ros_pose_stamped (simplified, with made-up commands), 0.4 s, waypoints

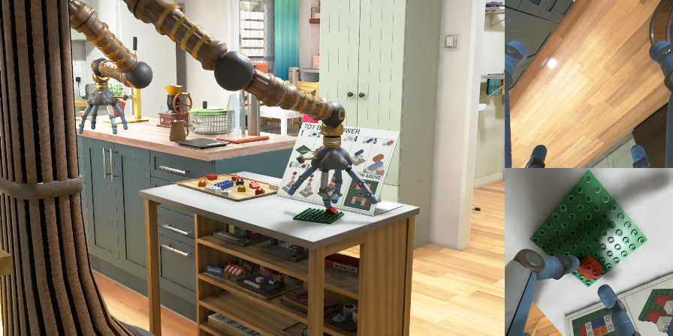R 643 -574 53, 0 -1 -100, 92 38 0, 43, tips 0 -31 179, 142 0 160, 0 32 179, -141 0 161. L 454 674 188, 0 0 -100, 0 -100 0, 195, tips 0 110 179, 110 0 179, 0 -110 179, -110 0 179. Base. Camera -770 -1884 529, 62 76 -19, 77 -64 0
right_pose: {position: {x: 0.6426, y: -0.5741, z: 0.0532}, orientation: {x: 0.555, y: 0.832, z: -0.003, w: 0.003}}
right_gripper: {position: 0.0431}
right_thumb: {thumb_x: 0.0000, thumb_y: -0.0311, thumb_z: 0.1793}
right_index: {index_x: 0.1422, index_y: 0.0000, index_z: 0.1604}
right_middle: {middle_x: 0.0001, middle_y: 0.0316, middle_z: 0.1791}
right_ring: {ring_x: -0.1412, ring_y: 0.0000, ring_z: 0.1614}
left_pose: {position: {x: 0.4536, y: 0.6736, z: 0.1878}, orientation: {x: 1.000, y: 0.000, z: -0.001, w: 0.000}}
left_gripper: {position: 0.1954}
left_thumb: {thumb_x: 0.0000, thumb_y: 0.1097, thumb_z: 0.1788}
left_index: {index_x: 0.1098, index_y: 0.0000, index_z: 0.1788}
left_middle: {middle_x: 0.0000, middle_y: -0.1098, middle_z: 0.1788}
left_ring: {ring_x: -0.1098, ring_y: 0.0000, ring_z: 0.1788}
base: {forward: 0.0000, left: 0.0000, turn_left: 0.000}

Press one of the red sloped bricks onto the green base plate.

right_pose: {position: {x: 0.6419, y: -0.5724, z: 0.0552}, orientation: {x: 0.555, y: 0.832, z: -0.003, w: 0.001}}
right_gripper: {position: 0.0419}
right_thumb: {thumb_x: 0.0000, thumb_y: -0.0309, thumb_z: 0.1793}
right_index: {index_x: 0.1459, index_y: 0.0000, index_z: 0.1575}
right_middle: {middle_x: 0.0001, middle_y: 0.0314, middle_z: 0.1792}
right_ring: {ring_x: -0.1458, ring_y: 0.0000, ring_z: 0.1577}
left_pose: {position: {x: 0.4540, y: 0.6737, z: 0.1879}, orientation: {x: 1.000, y: 0.000, z: -0.001, w: 0.000}}
base: {forward: 0.0000, left: 0.0002, turn_left: 0.000}
